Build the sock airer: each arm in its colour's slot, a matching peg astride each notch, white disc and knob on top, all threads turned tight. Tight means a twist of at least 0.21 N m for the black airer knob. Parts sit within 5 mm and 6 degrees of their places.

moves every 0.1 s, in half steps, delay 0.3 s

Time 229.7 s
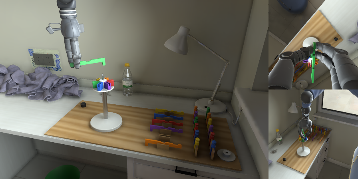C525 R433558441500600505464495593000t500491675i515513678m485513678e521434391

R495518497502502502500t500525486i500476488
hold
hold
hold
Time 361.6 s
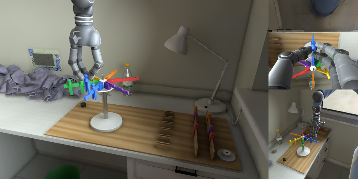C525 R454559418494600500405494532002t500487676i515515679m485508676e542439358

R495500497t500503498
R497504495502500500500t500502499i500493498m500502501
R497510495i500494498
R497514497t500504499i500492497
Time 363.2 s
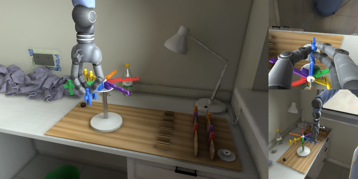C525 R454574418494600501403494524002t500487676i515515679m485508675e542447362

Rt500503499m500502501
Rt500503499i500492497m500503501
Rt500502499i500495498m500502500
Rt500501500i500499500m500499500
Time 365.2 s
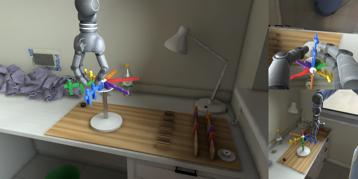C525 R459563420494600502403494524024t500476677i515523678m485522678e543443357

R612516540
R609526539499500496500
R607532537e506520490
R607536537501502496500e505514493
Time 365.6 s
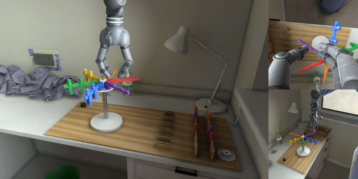C525 R482562428494600501403494524024t500476677i515523678m485522678e547443346

R607538537501502496500
R607542537501500494500
R603544538
R601548537e497518521
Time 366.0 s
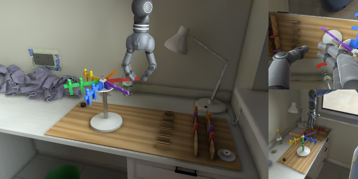C525 R506569437495600500403495525024t500476677i515523678m485523678e549446342

R601548537501502496500
R603548536
R603550536
R603550536503500495500e486528548
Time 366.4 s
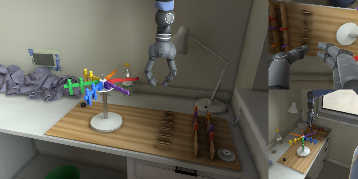C525 R528579445496600499403496525024t500476677i515523678m485523678e549450345

R603552536503500493500e483528553
R599550537e480536558
R596556534e476542565
R589560531501500496500e473550570
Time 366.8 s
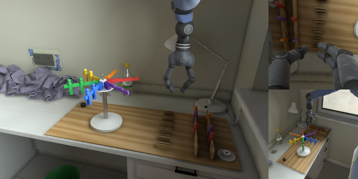C525 R554591454497600500403498526024t500476677i515523678m485523678e546456356

R570558527e473558563
R543554517e479566544
R520542508e487560525
R504520501
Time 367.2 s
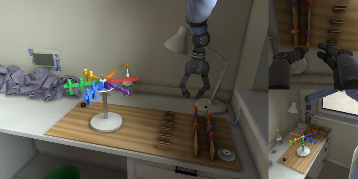C525 R571603460498600499403498526024t500476677i515523678m485523678e542462365

hold
hold
hold
hold
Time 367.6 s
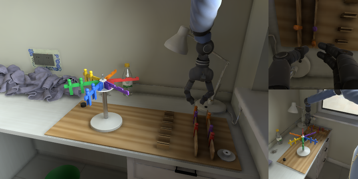C525 R576610462499600500403499526024t500476677i515523678m485523678e540471370

R498516500e490534512
R498532498e491550514
R497540497e489552517
R498532498e488538519
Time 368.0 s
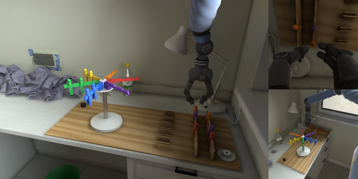C525 R576610462499600500403499526024t500476677i515523678m485523678e540471370

R496518499
hold
hold
Rt500505499i500497500m500496500
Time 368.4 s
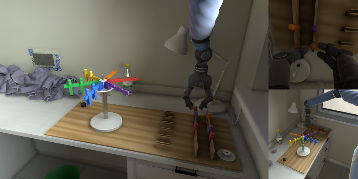C525 R576619462499600500403499526024t500476677i515523678m485523678e539478371

Rt500506499i500496500m500495500
Ri500496500m500495500
Rt500504500i500496500m500495500
Rt500504500i500496500m500495500
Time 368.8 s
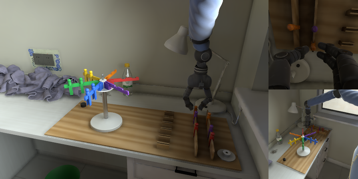C525 R576619462499600500403499526020t500478677i515521678m485521678e539479371

Rt500504500i500496500m500495500
Rt500503500i500496500m500497500
Rt500501499i500499499m500499499
Rt500505498i500496498m500497498
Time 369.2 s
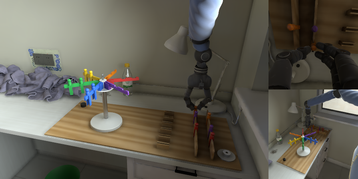C525 R576619462499600500403499526010t500484676i515517678m485515678e539479371

Rt500509496i500493497m500494497
hold
Rt500508497i500492498m500495499
hold
Rt500508497i500492497
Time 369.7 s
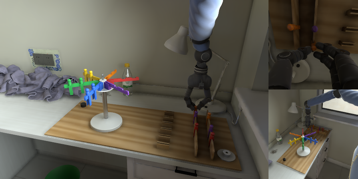C525 R576619462499600500403499526005t500486676i515516677m485510676e539479371

Ri500491497
R498492498t500509497
R498474498m500499500
R496450499
R491420498i500490497
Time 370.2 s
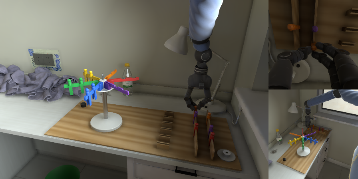C525 R576619462499600500403499526001t500486676i515515678m485505675e539479371

R484400500t500507497i500490497
R462394506498502500500t500506498i500491497m500501500e503452497
R440400514t500504498i500492497e497450505
R424410517498502502500t500503499i500493498m500502501
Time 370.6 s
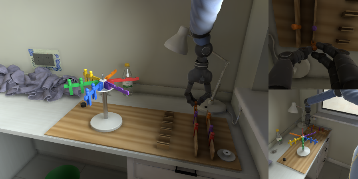C525 R575610463500600500403499526000t500488676i515516678m485505675e541474368

R418416518497502503500m500502501
R414418519497502503500t500503499i500493497m500502501
R409420523497502503500t500503499i500494498
R408424521497502503500t500502499m500502501e483468526
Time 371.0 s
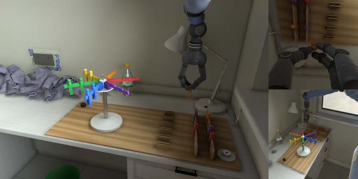C525 R565589465499600501404499527001t500487676i515516679m485505675e543462364

R405426524497502505500e482470529
R403428524e478462532
R399430525497502503500e471450537
R399436525497502503500e468454542
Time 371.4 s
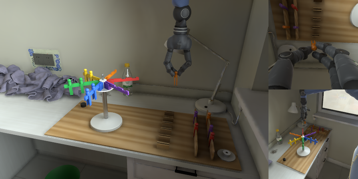C525 R547573470498600499404499528002t500487676i515516679m485507676e542454366

R395442526497502503500t500504499i500493498e468464542
R393456526497502503500m500499500e463460545
R387466527499502504500e462468550
R385478528499502504500t500503499i500494498e462484552
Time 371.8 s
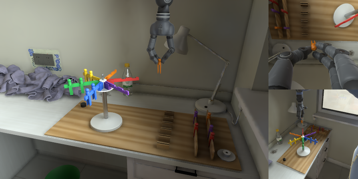C525 R526559475497600498404497529003t500486676i515516678m485508677e537444371

R385490526498502502500t500502499i500495498m500501500e463496553
R383496526498502502500t500501499i500496498m500502500
R385500528498502502500t500501500
R397510523498502502500m500502501
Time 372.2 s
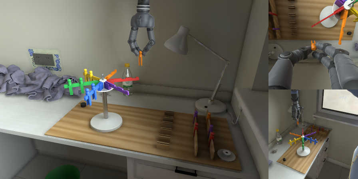C525 R500552481495600496405496531003t500486677i515516679m485507677e528436383

R410520520t500504499i500494498m500499500e465514547
R443528513t500507497i500493497m500497499
R474534504500500502500t500506498i500494498m500498499
R493524497t500504498
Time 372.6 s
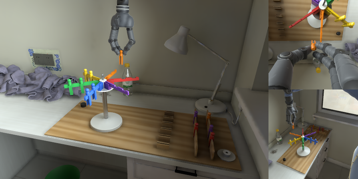C525 R480553487494600495405496532005t500485677i515515678m485509677e522438392

Rt500503499i500495498m500501500
R498496498t500502499
hold
Rt500503499i500494498
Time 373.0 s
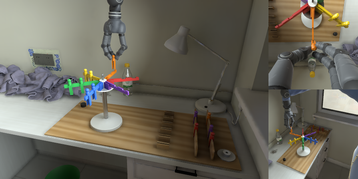C525 R473560488493600495406495533002t500487676i515516678m485507676e519441396

Rt500505498i500493498m500498500
R498500498t500507497i500492497m500498499
R498502500501500496500
R498506500t500505498i500493498m500499500
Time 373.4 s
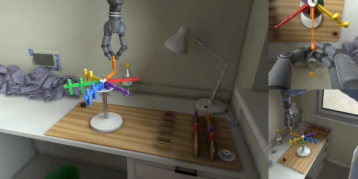C525 R472560489493600495406495533003t500486677i515516678m485508677e519441396

R496510501501500496500i500492497
R496518499502498498500
R495524497
R497532497500496500500t500504499i500493498m500501500
